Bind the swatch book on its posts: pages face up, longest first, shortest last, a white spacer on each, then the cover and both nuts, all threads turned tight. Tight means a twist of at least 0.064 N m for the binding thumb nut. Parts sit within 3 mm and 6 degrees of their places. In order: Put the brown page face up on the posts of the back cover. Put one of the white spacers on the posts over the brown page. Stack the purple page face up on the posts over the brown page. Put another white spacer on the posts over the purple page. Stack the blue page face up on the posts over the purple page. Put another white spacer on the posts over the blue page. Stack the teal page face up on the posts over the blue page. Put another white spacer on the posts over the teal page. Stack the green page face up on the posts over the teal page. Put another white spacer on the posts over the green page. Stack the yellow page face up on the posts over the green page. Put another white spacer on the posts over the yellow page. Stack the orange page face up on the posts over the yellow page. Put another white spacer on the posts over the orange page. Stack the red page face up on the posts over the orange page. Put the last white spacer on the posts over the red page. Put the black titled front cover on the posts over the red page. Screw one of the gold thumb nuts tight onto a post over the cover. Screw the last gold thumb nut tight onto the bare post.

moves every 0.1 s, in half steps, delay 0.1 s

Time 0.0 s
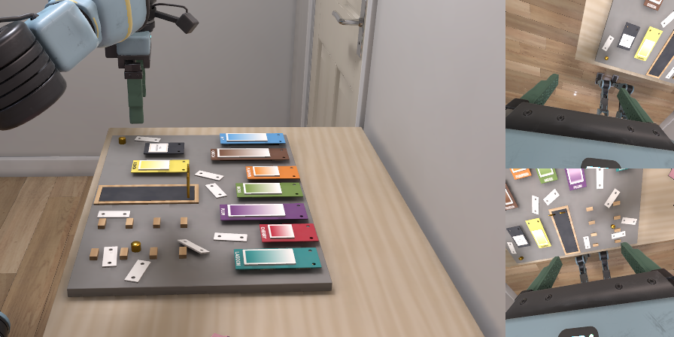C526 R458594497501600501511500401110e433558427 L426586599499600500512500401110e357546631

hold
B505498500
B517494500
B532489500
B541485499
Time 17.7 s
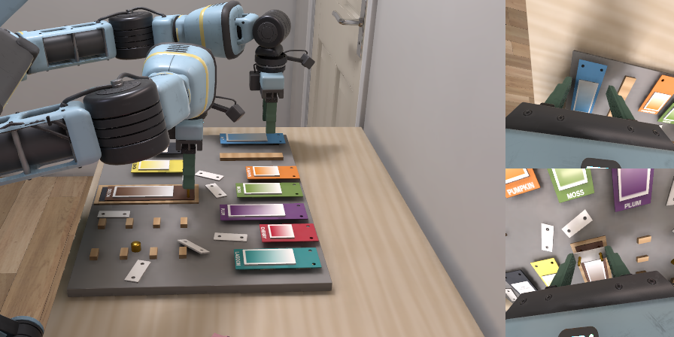C526 R475641523498600499507499400055e462581449 L514638588500600499507499400065e438591603

R500526500500500500510
R500516500
hold
hold
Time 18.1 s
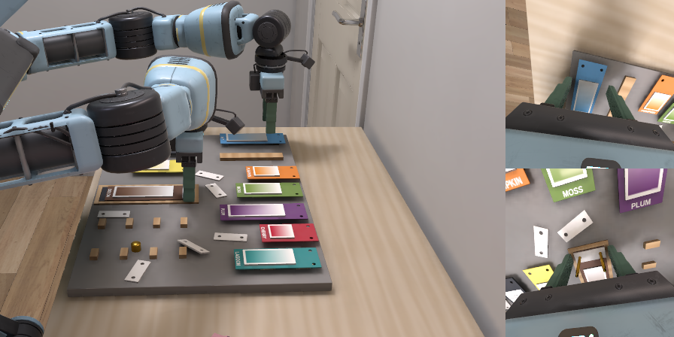C526 R475645523498600499507499400065e462583449 L514638588500600499507499400065e438591603

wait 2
R514482495
R532468486
R562472475502500499500
R587486463
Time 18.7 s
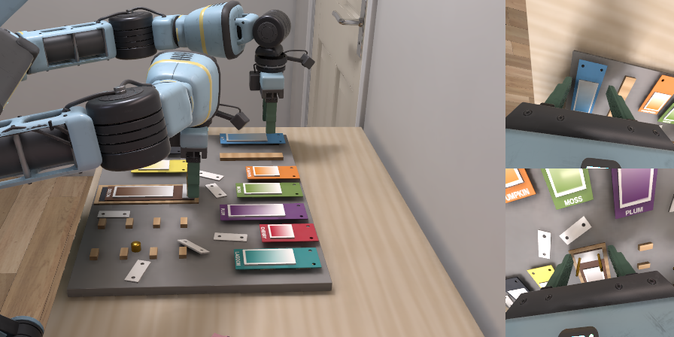C526 R483640520499600500507500400065e462581447 L513638588500600499507499400065e438591603

R603492456
R604492458
R601490460500498497500
R595490462
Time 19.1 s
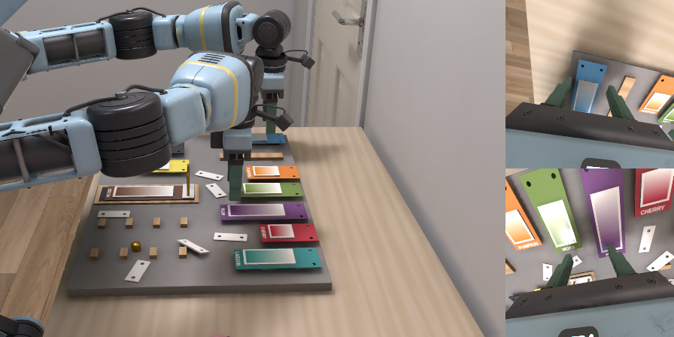C526 R502638512498600500507500400065e463583447 L514638588500600499507499400065e438591603

R575492470500500497500
R551496478500500497500
R527498489
hold
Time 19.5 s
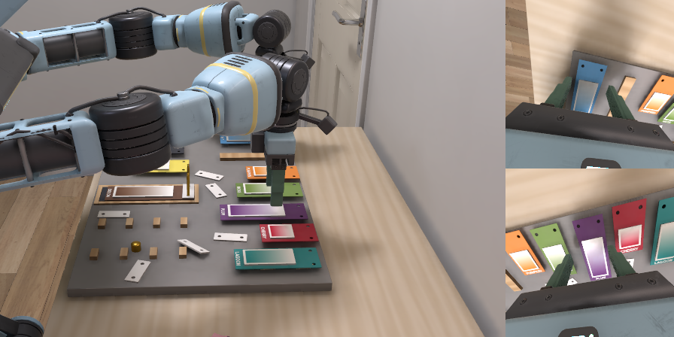C526 R517637505500600500507500400065e462585452 L514638588500600499507499400065e438591603

hold
hold
hold
R503520498500500500496
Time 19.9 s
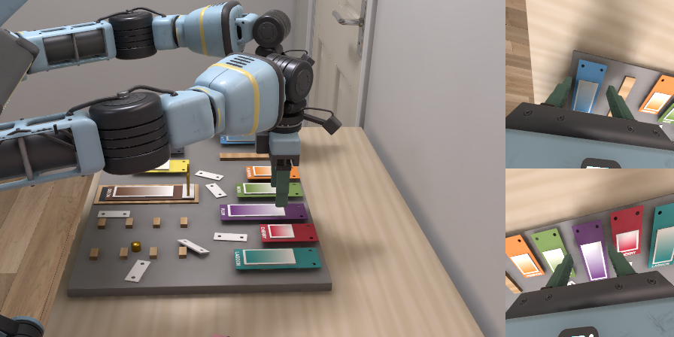C526 R517637505500600500507500400065e462585452 L514638588500600499507499400065e438591603

R504538495
R502540496
R500528497
R500514500
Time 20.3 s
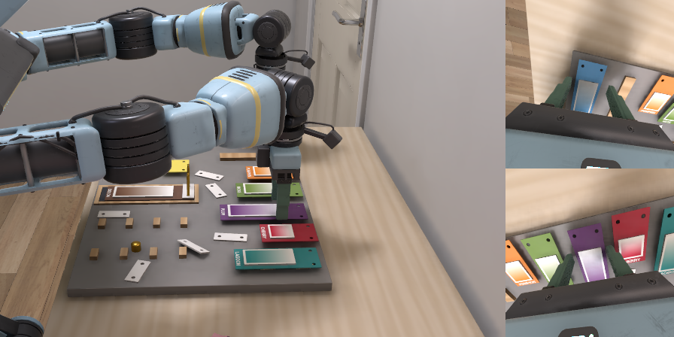C526 R517644505500600500507500400061e463589451 L514638588500600499507499400065e438591603

hold
hold
R500500500500500500487
hold
hold
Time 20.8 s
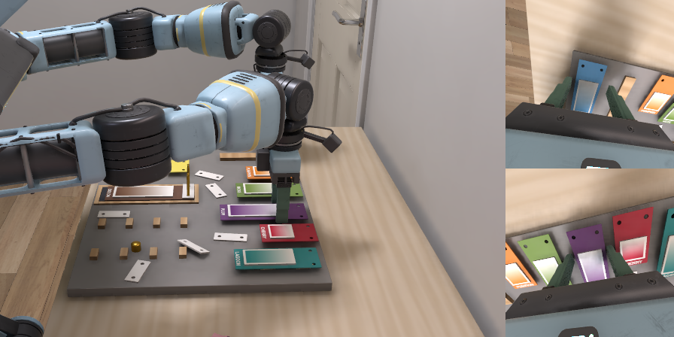C526 R517645505500600500507500400055e463589451 L514638588500600499507499400065e438591603

hold
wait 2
R496472501500500500490
R486444505
R452438517e498454474
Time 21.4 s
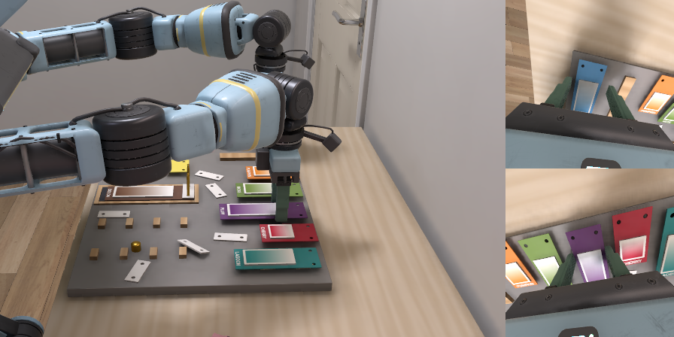C526 R517641505500600500507500400055e462586451 L514638588500600499507499400065e438591603

R417450526500502500500e499452463
R400460532
R396466535
R393476535 L498504501501500502500
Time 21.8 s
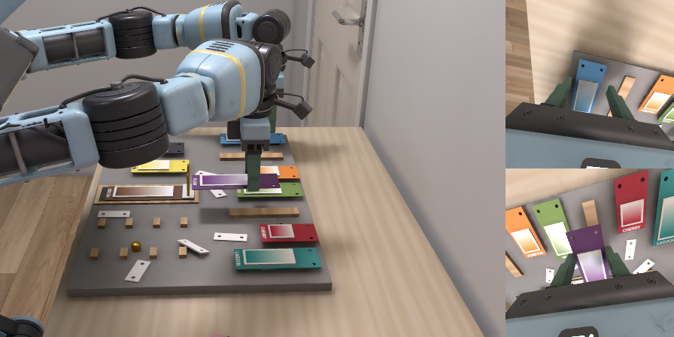C526 R499630511501600500507500400055e462577444 L514638588500600499507499400065e438591603

R390478537 L500500500
R391492536
R397510534498500501500e495488519
R421522528e495492519
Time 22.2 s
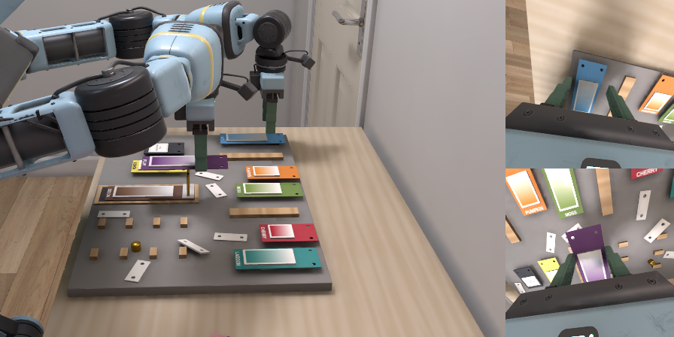C526 R476627519501600500507500400055e461573445 L513638588500600500507500400065e438591603

R446524519e499502511
R473514508
hold
hold
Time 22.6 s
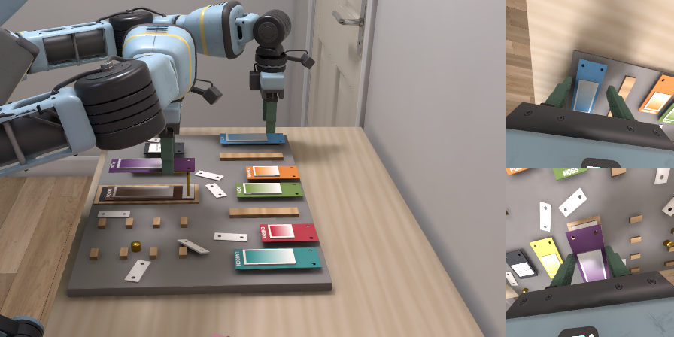C526 R466631522501600500507500400055e460573446 L513638588500600500507500400065e438591603

hold
R498504501500502503500
R498508501
R500514500
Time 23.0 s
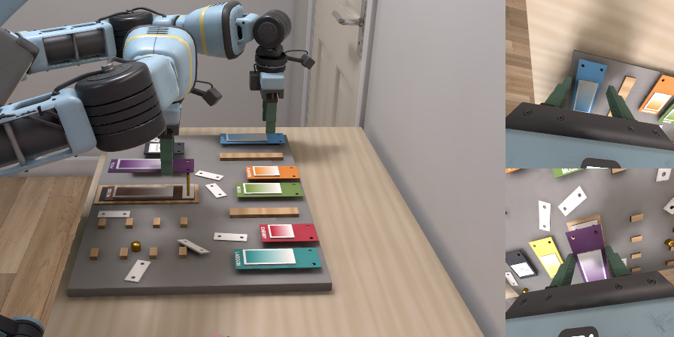C526 R466632523499600500506500400055e461574447 L513638588500600500507500400065e438591603

R500518500
R500522500
R500528500
R500534500
